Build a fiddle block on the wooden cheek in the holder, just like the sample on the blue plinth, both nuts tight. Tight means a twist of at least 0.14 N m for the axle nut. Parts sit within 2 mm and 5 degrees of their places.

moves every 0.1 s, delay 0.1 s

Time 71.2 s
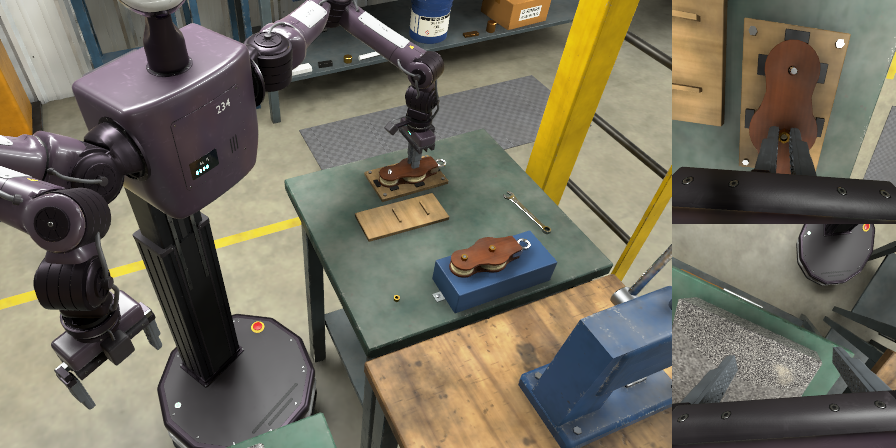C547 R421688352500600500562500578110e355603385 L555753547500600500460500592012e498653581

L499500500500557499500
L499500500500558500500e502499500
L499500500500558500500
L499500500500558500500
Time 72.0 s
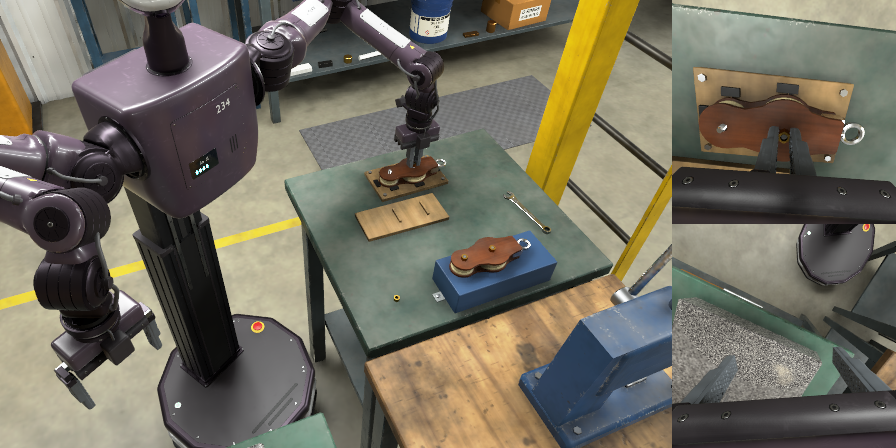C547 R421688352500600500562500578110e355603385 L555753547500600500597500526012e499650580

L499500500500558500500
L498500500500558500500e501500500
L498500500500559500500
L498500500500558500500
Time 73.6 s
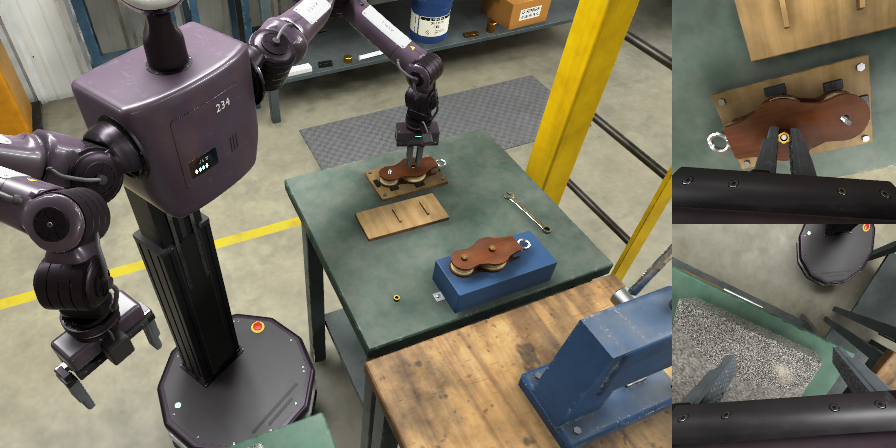C547 R421688352500600500562500578110e354603385 L555753547500600500400500504012e501645579

hold
hold
L499499500
hold
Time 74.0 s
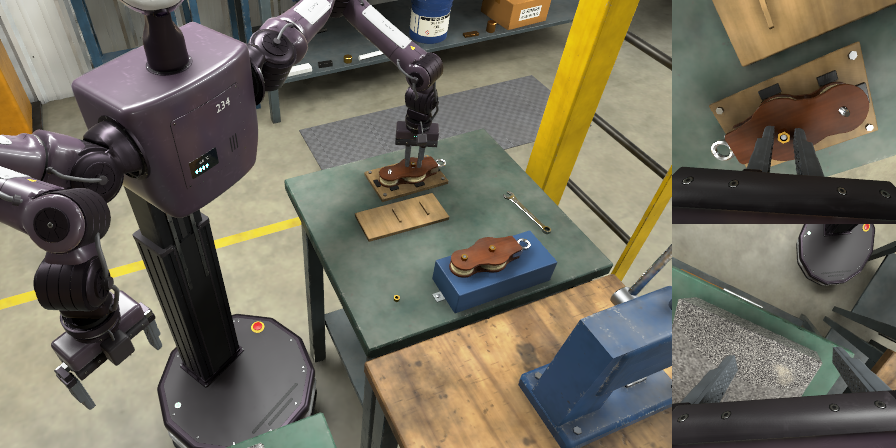C547 R421688352500600500562500578110e354603385 L555754547500600500401500511022e501645579

hold
hold
L499499500500476500500
L499499500500451500500
L499499500500442500500e498505502
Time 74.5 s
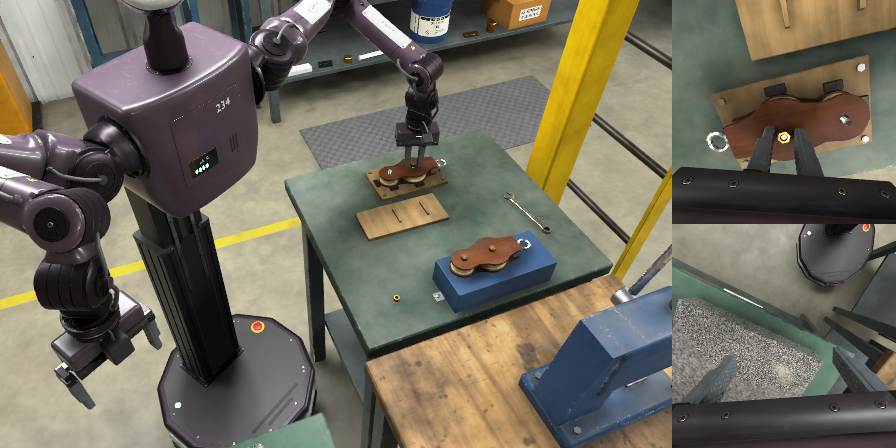C547 R421688352500600500562500578110e354603385 L555753547500600500403500475022e501645579

L499500501500442500500
L499499501500442500500
L498499500500441500500
L499499500500441499500e499504501
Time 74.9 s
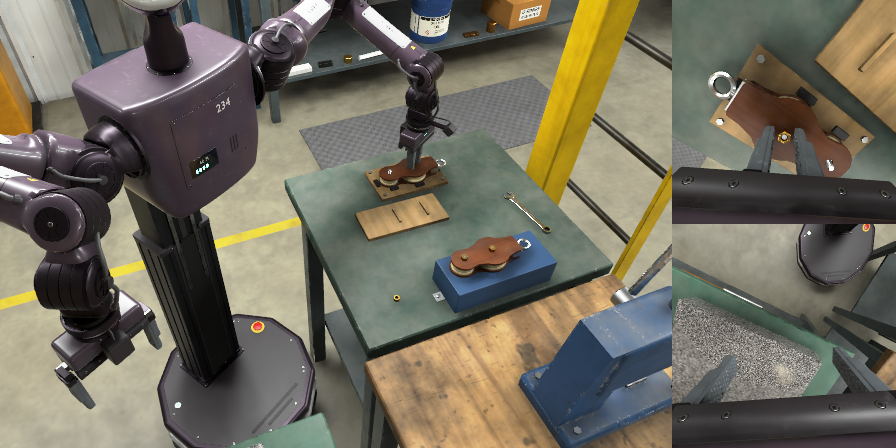C547 R421688352500600500562500578110e354603385 L555753547500600500449500414022e500646579

L499499500500442499500
L499499500500442500500
L498500500500442501500
L499500500500442500500e499505501
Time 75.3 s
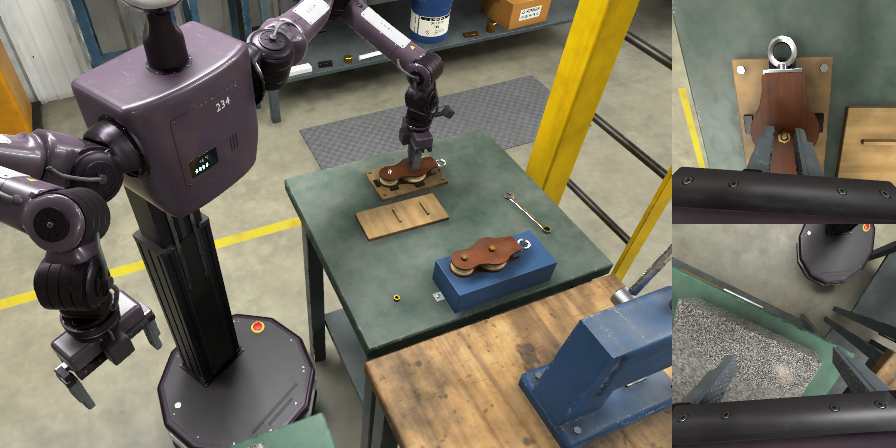C547 R421688352500600500562500578110e354603385 L555753547500600500535500407022e500647579

L499499500500442500500
L499498500500442500500
L499499500500442500500
L499500500500442500500e499506502
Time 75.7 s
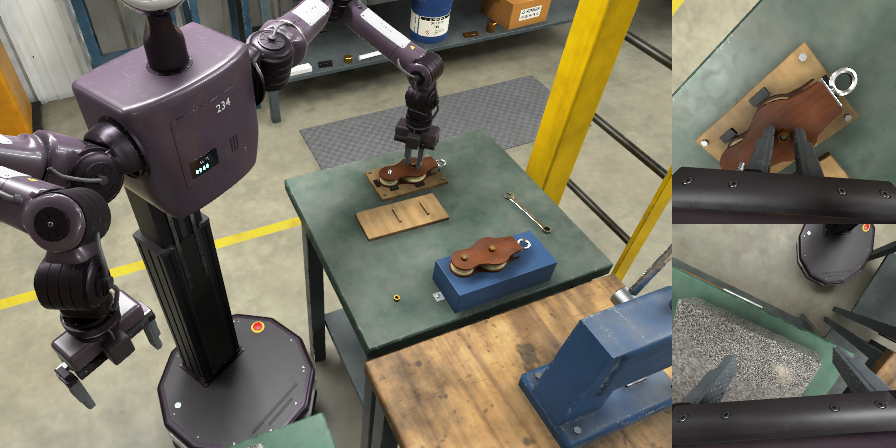C547 R421688352500600500562500578110e354603385 L555753547500600500595500469022e499649580

L499499500500442500500
L499499500500441500500
L498500501500441500500
L499499500500442500500
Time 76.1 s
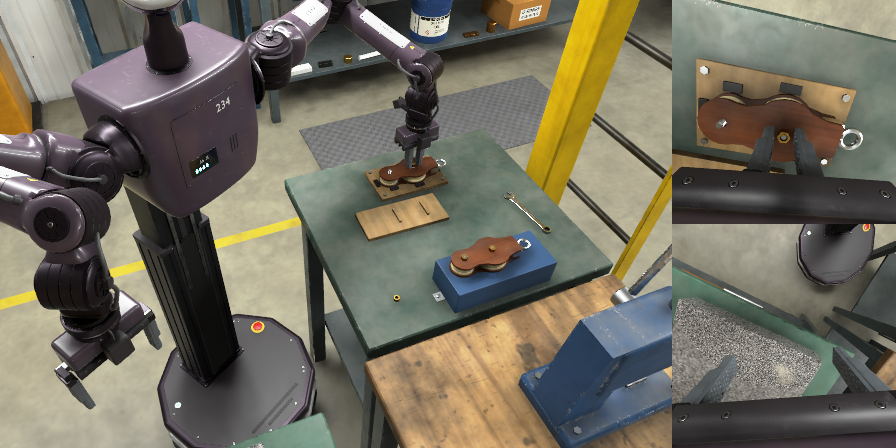C547 R421688352500600500562500578110e354603385 L555754547500600500584500555022e499650580

L498499500500442500500e500505500
L498499500500442500500
L499499500500443500500
L499499500500449500500
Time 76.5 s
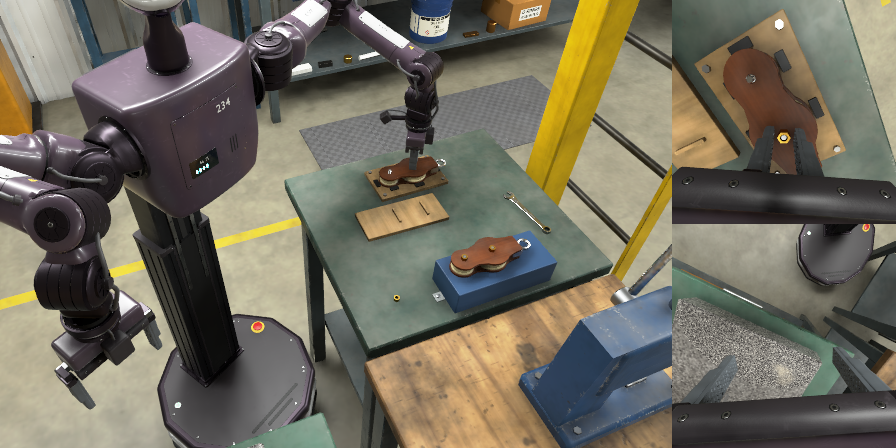C547 R421688352500600500562500578110e354603385 L555753547500600500510500600022e498652580

L499499500500458500478e501503500
L499499500500476500500
hold
L499499500499499500500
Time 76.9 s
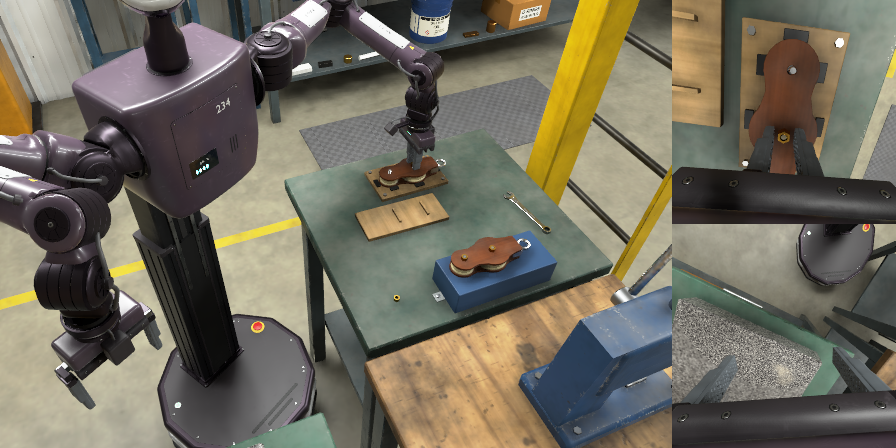C547 R421688352500600500562500578110e355603385 L555753547500600500460500592016e498652580

hold
hold
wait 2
L499500500500525500500
L499500500500550500500
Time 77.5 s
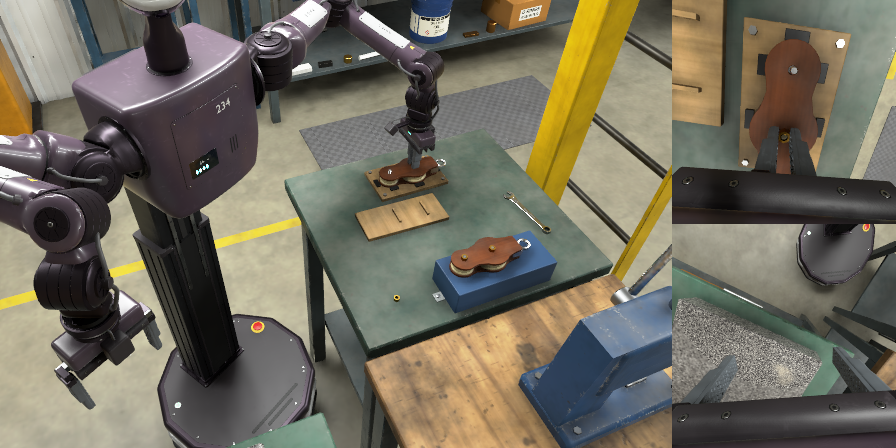C547 R421688352500600500562500578110e354603385 L555753547500600500460500592012e498652580

L499500500500557499500e501498500
L499500500500558499500
L499500500500558500500
L499500500500558500500e502499500
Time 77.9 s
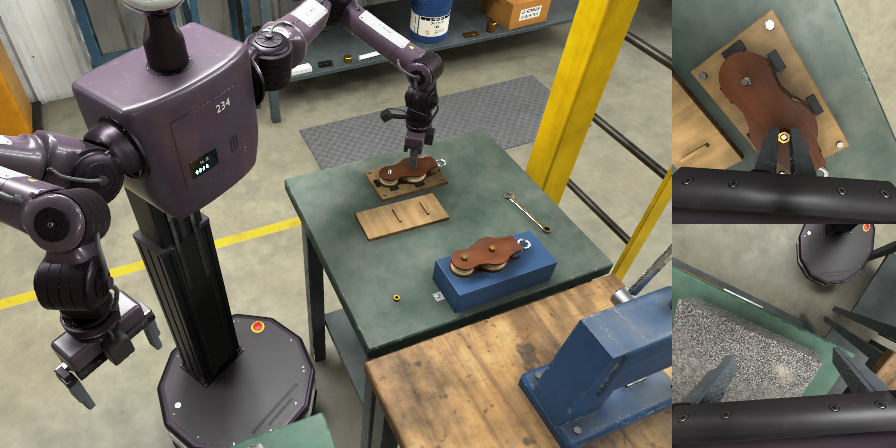C547 R421688352500600500562500578110e355603385 L555753547500600500550500587012e499650580

L499500500500558500500
L499500500500558500500
L499500500500559500500
L499500500500559500500e501499500
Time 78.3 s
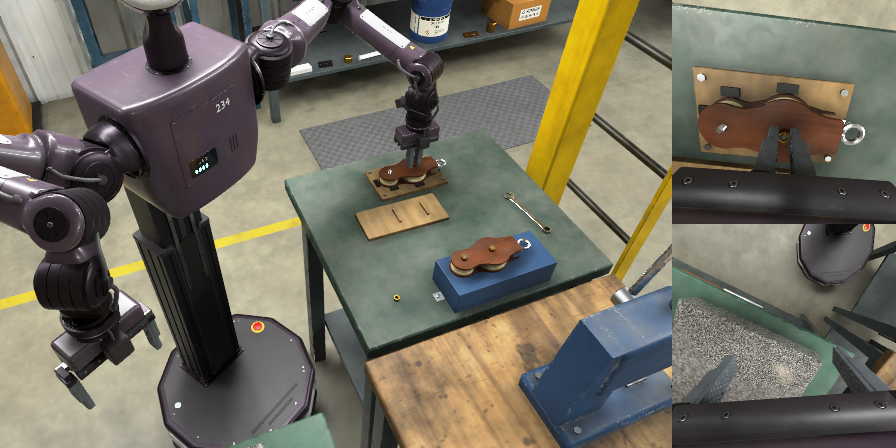C547 R421688352500600500562500578110e355603385 L555753547500600500596500527012e499650580

L499500500500558500500
L499500500500558500500
L499500500500558500500
L499500500500558500500
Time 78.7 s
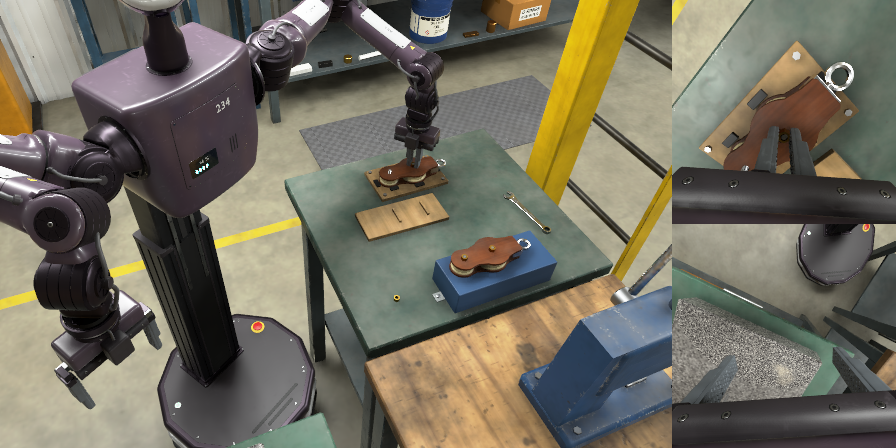C547 R421688352500600500562500578110e355603385 L555754547500600500581500441012e500648580

L499500500500558500500e501501500
L499500500500558500500
L499500500500558500500
L499500500500558500500
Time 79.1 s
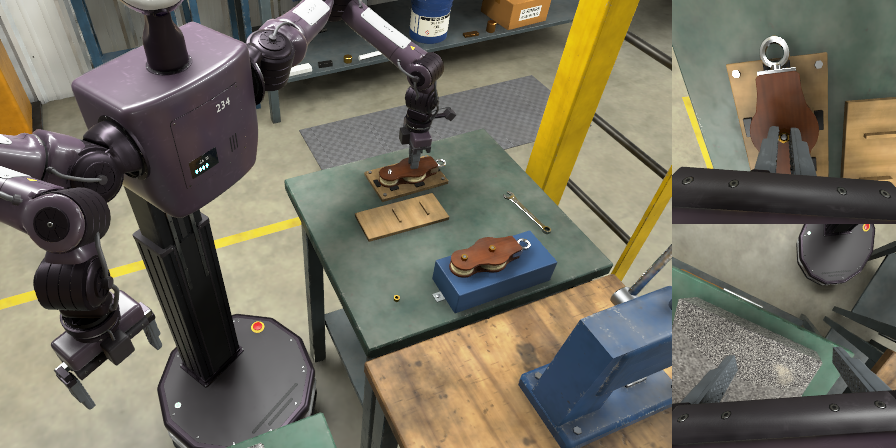C547 R421688352500600500562500578110e355603385 L555754547500600500494500400012e500647579

L499500500500559500500
L499500500500559500500e499499501
L499500500500558500500
L499500500500557500500
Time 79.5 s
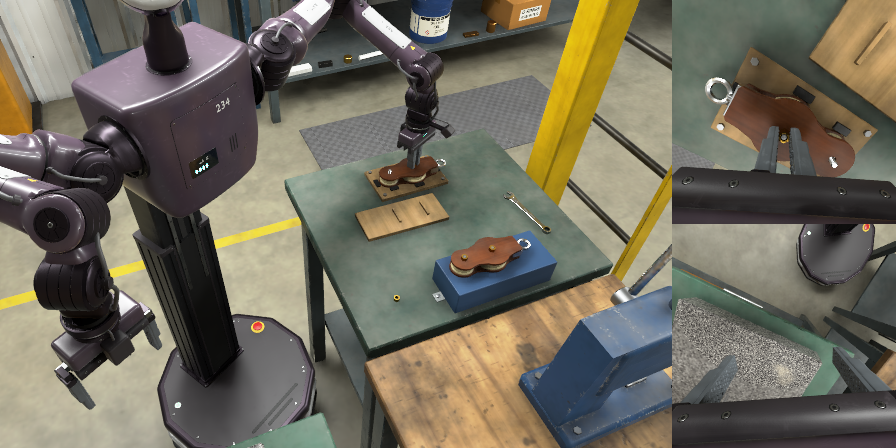C547 R421688352500600500562500578110e355603385 L555754547500600500425500434012e500646579

L499500500500551500500
L499500500500542500510
L499500500500524500500
L499500500500508500500
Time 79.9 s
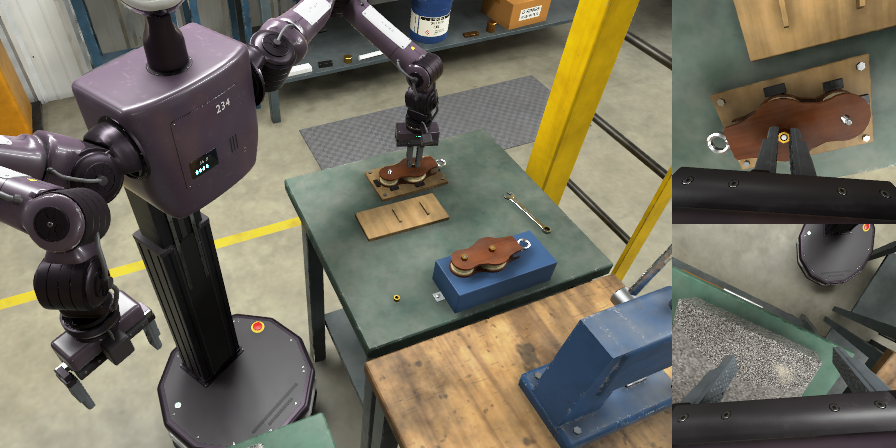C547 R421688352500600500562500578110e355603385 L555754547500600500400500505012e501645578

hold
hold
hold
hold
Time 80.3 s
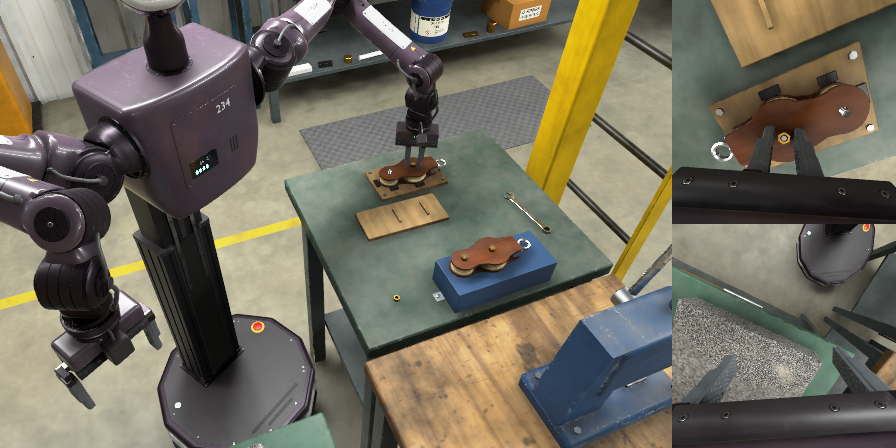C547 R421688352500600500562500578110e355603385 L555754547500600500401500512022e501645578

hold
L498498500500475500500
L498499500500450500500e498505502
L499499500500442500500
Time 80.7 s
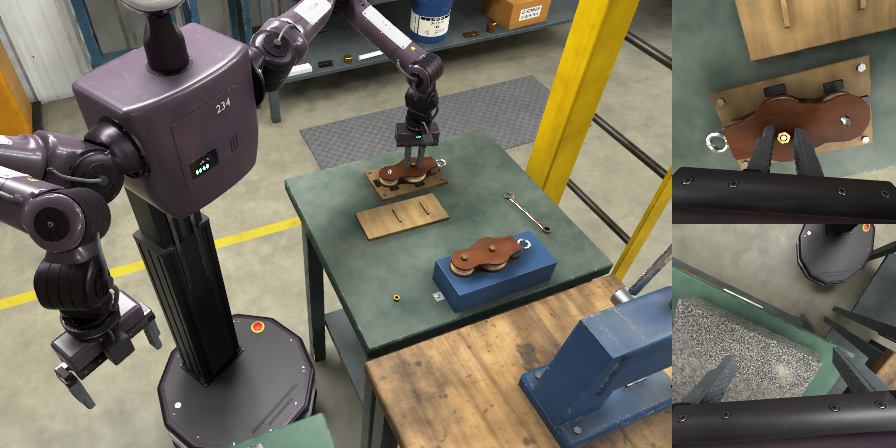C547 R421688352500600500562500578110e354603385 L555754547500600500403500475022e501646579

L500499500500442500500
L499500501500442500500
L499499500500442499500
L499499500500442499500e499505501
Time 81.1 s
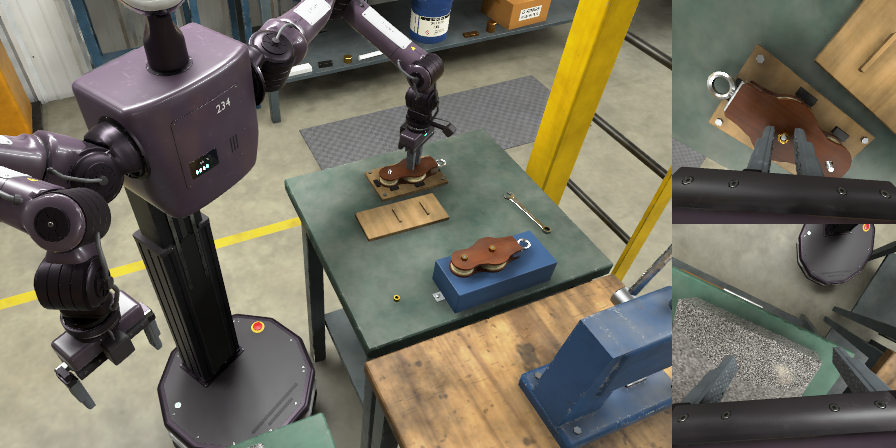C547 R421688352500600500562500578110e354603385 L555754547500600500449500414022e501646579

L498499500500442500500
L499499500500441500500
L499500501500441500500
L499499500500442500500e499505501
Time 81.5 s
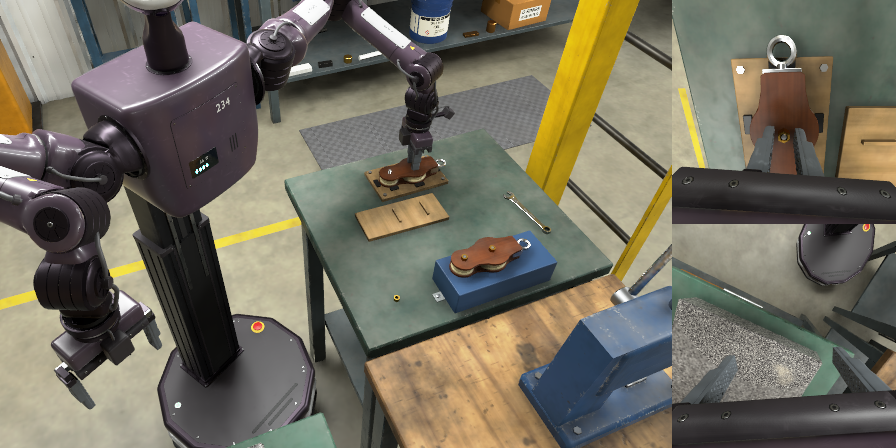C547 R421688352500600500562500578110e354603385 L555754547500600500536500407022e500647579

L499499500500442500500
L499499500500442500500
L498499501500442500500
L499499500500442500500e499505502
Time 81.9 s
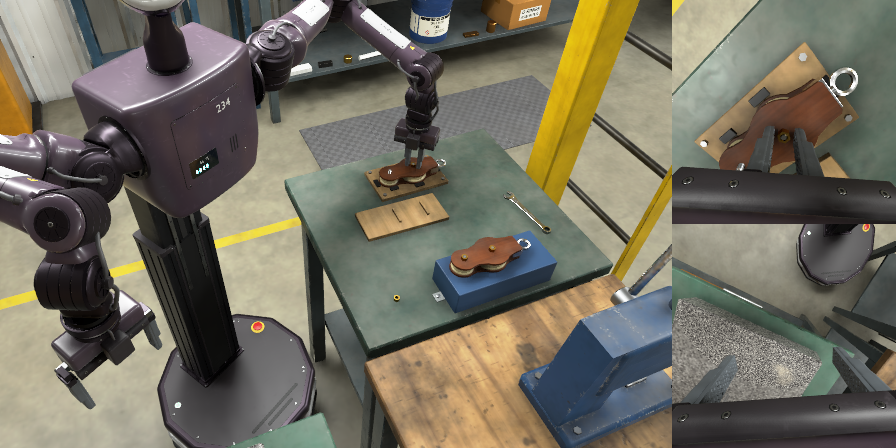C547 R421688352500600500562500578110e354603385 L555754547500600500595500469022e499649580

L499499500500442500500
L499499500500442500500
L498500500500442500500
L499499500500441500500
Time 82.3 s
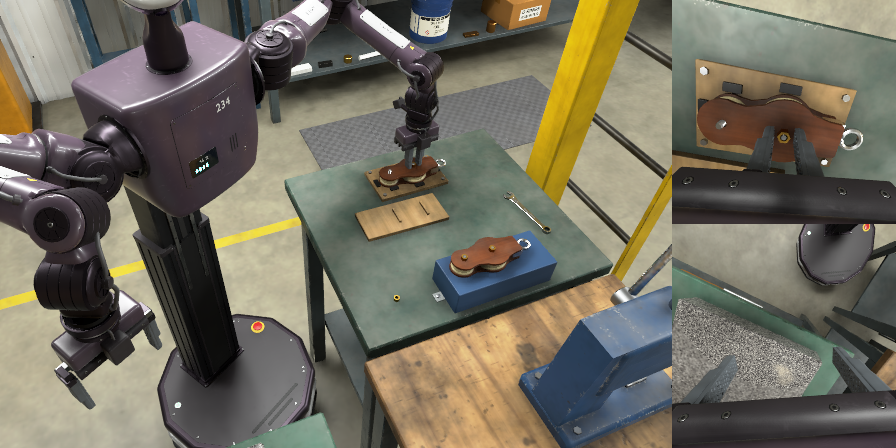C547 R421688352500600500562500578110e354603385 L555754547500600500584500554022e499650580

L499499500500442500500e500505501
L498499500500442500500
L499499500499443500500
L499499500499449500500
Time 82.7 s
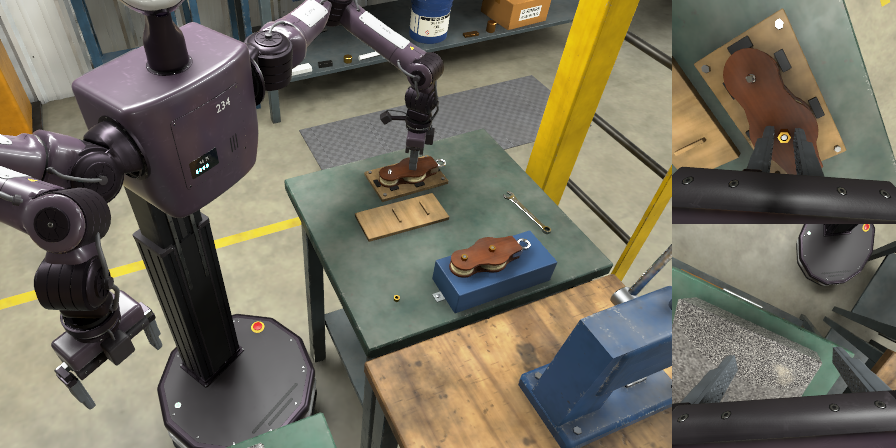C547 R421688352500600500562500578110e354603385 L555754547500600500510500599022e498651580

L499499500500458500478e501505499
L499500500500476500500
L499499500500492500500
hold
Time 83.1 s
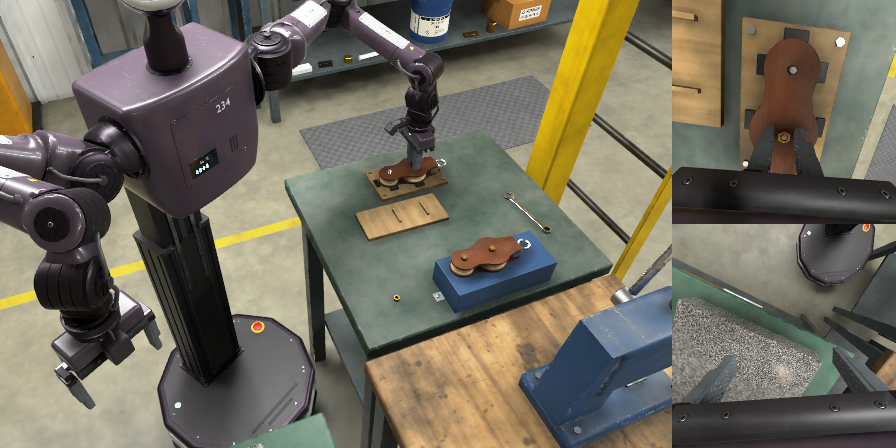C547 R421688352500600500562500578110e354603385 L555754547500600500461500592022e498653581

hold
hold
hold
hold
L499500500500523500500
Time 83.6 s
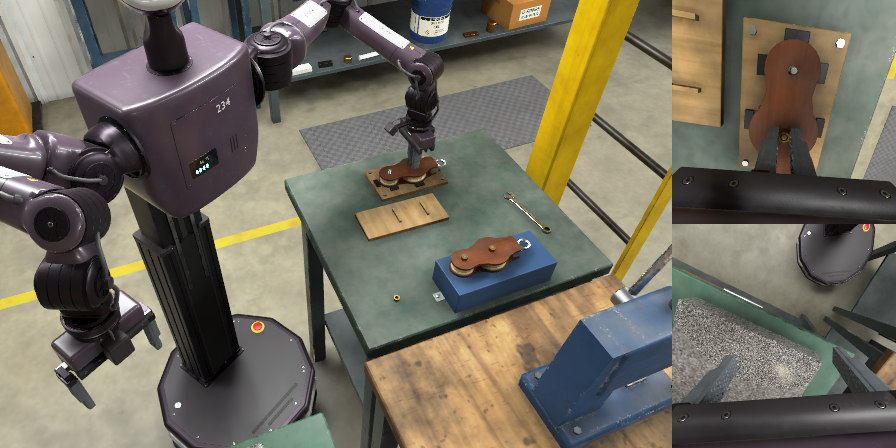C547 R421688352500600500562500578110e354603385 L555754547500600500460500592012e498653581

L499500500500546500500
L499500500500553499500
L499500500500554499500e501499500
L499500500500554500500
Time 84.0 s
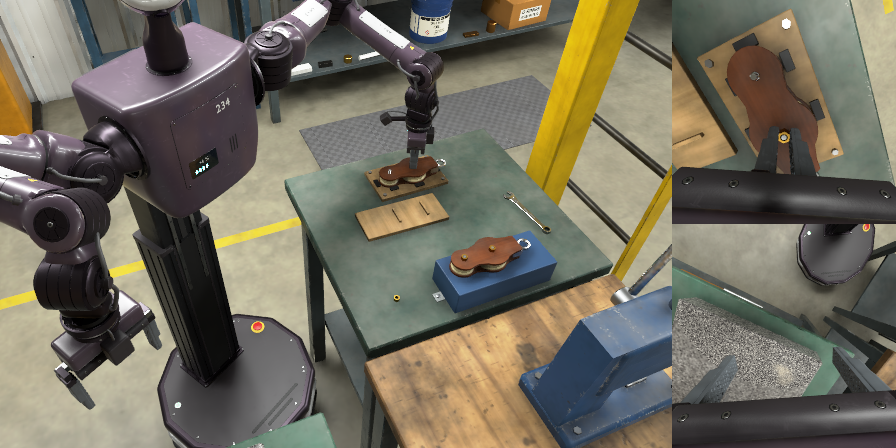C547 R421688352500600500562500578110e355603385 L555754547500600500525500597012e498651580

L499500500500554500500
L499500500500554500500
L499500500500554500500e501498500
L499500500500554500500
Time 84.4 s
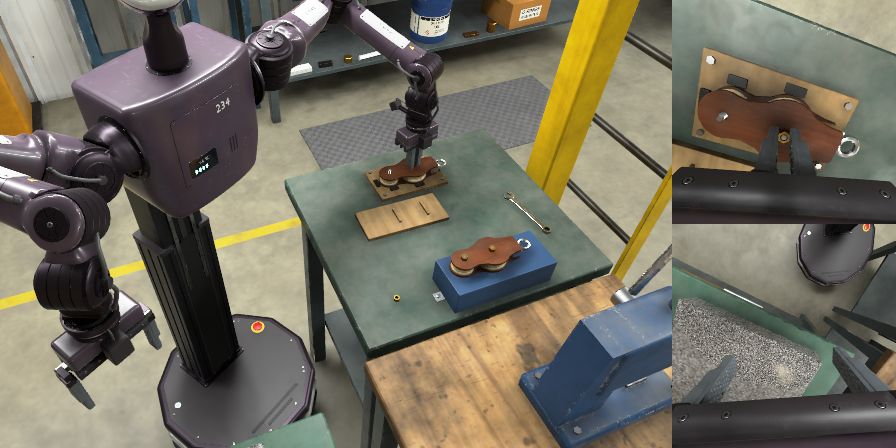C547 R421688352500600500562500578110e355603385 L555754547500600500593500538012e499650580

L499500500500554500500
L499500500500554500500
L499500500500554500500e500500501
L499500500500554500500
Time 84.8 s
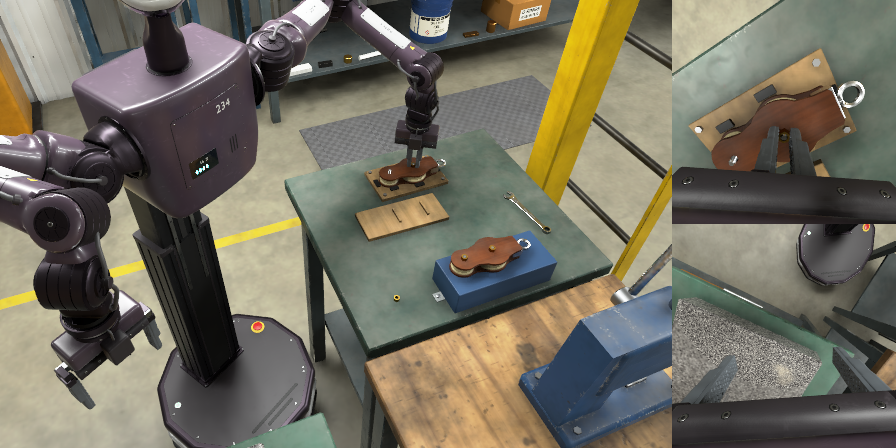C547 R421688352500600500562500578110e355603385 L555754547500600500594500467012e500649580

L499500500500554500500
L499500500500554499500
L499500500500554500500
L499500500500555500500e501499500
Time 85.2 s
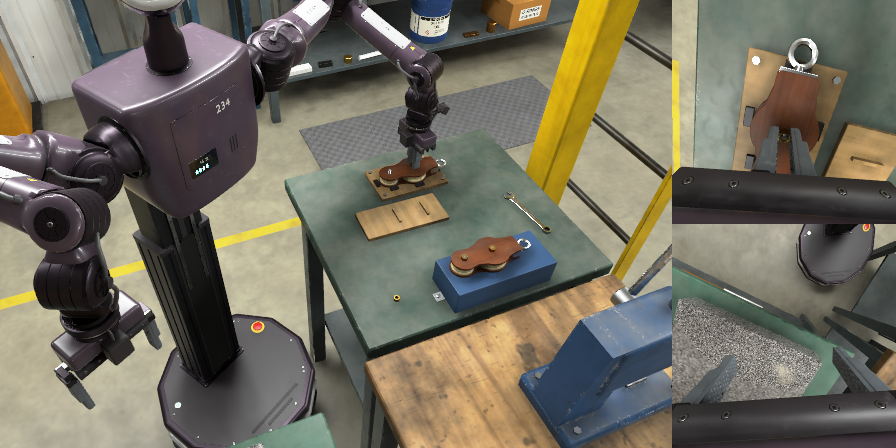C547 R421688352500600500562500578110e355603385 L555754547500600500539500408012e500648579

L499500500500554500500
L499500500500554500500
L499500500500554500500
L499500500500554500500
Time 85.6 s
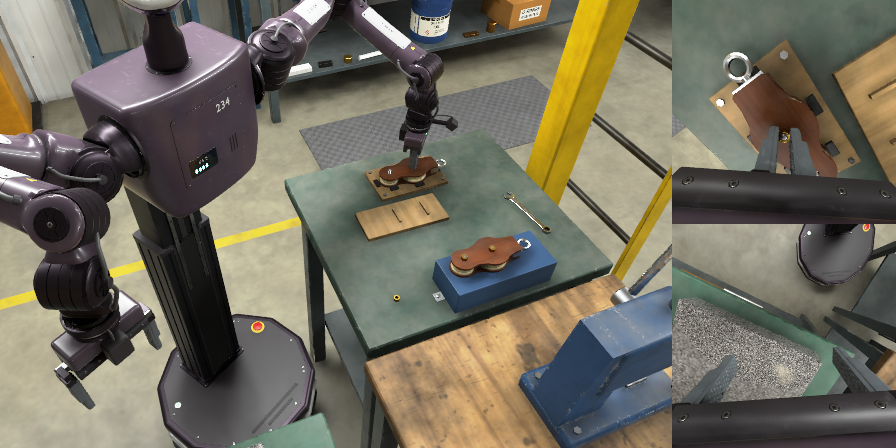C547 R421688352500600500562500578110e355603385 L555754547500600500458500409012e501647579

L499499500500554500500e499500501
L499499500500554500500
L499499500500553500500
L499500500500545500500
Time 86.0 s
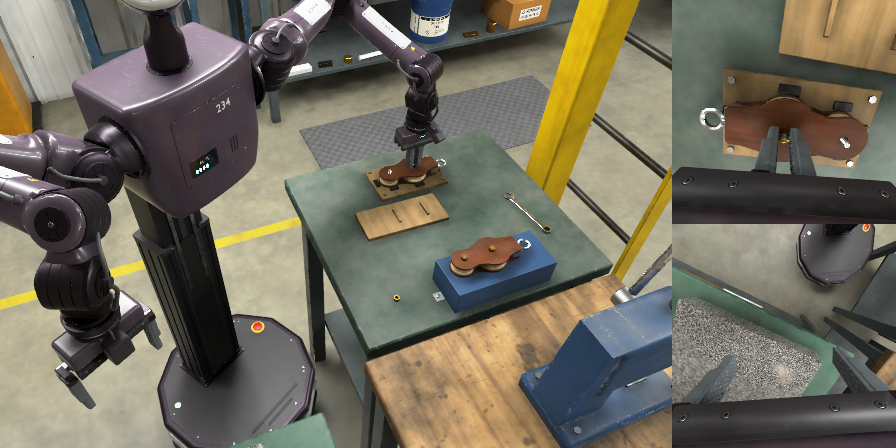C547 R421688352500600500562500578110e355603385 L555754547500600500405500469012e501646579

L499500500500536500500
L499500500500526500500
L499500500500518500500
L499500501500510500500
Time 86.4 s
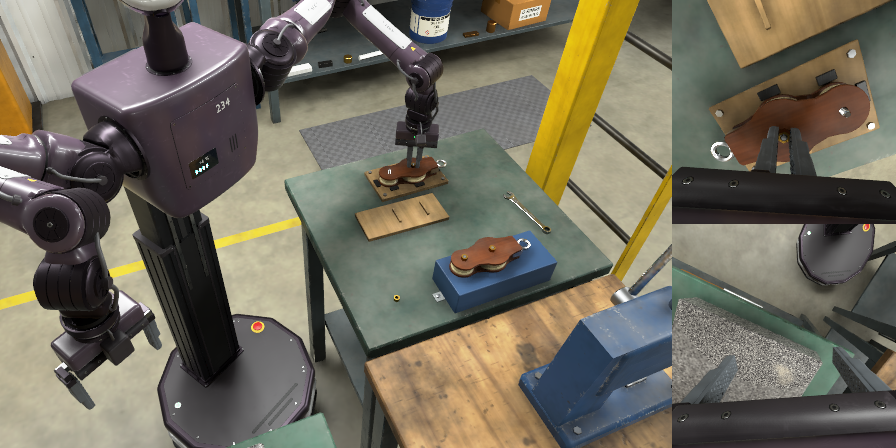C547 R421688352500600500562500578110e354603385 L555754547500600500402500518012e501645578

hold
hold
L499499501500501500515
hold
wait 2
